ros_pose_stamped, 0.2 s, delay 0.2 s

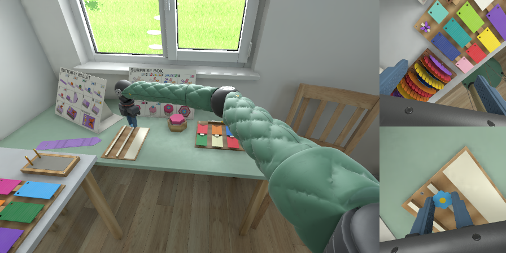R 974 -81 53, 0 -1 -100, -87 -50 0, 28. L 434 613 378, 0 0 -100, 0 -100 0, 110. Head -25 37. Camera 140 -32 624, 72 -34 -60, -43 -90 1
right_pose: {position: {x: 0.9744, y: -0.0806, z: 0.0526}, orientation: {x: 0.865, y: -0.501, z: 0.002, w: 0.003}}
right_gripper: {position: 0.0283}
left_pose: {position: {x: 0.4343, y: 0.6126, z: 0.3778}, orientation: {x: 1.000, y: 0.000, z: -0.001, w: 0.001}}
left_gripper: {position: 0.1100}
head: {pan: -0.441, tilt: 0.642}

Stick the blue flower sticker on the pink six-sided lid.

right_pose: {position: {x: 0.9530, y: -0.1607, z: 0.0757}, orientation: {x: 0.905, y: -0.425, z: -0.001, w: -0.001}}
right_gripper: {position: 0.0224}
left_pose: {position: {x: 0.4339, y: 0.6118, z: 0.3784}, orientation: {x: 1.000, y: 0.001, z: -0.001, w: 0.000}}
